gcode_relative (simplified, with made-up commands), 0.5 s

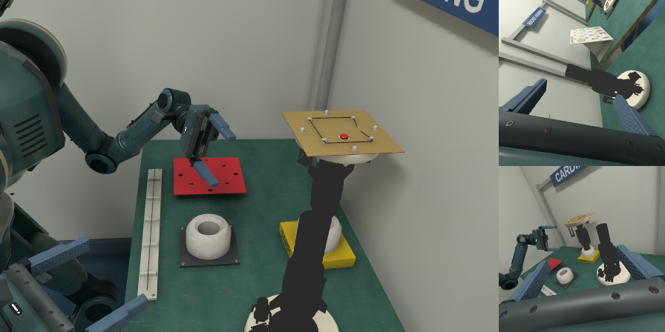R 292 -382 1094, 76 65 -7, 64 -76 -9, 110. L 467 -30 1040, 43 -88 -19, -24 10 -97, 110. Base. Camera 380 -777 1505, 16 83 -54, 99 -15 7

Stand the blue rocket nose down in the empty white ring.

T2 G91 G1 X16.4 Y-50.7 Z-33.3 A19.5 B-31.0 C0.6 S110.0
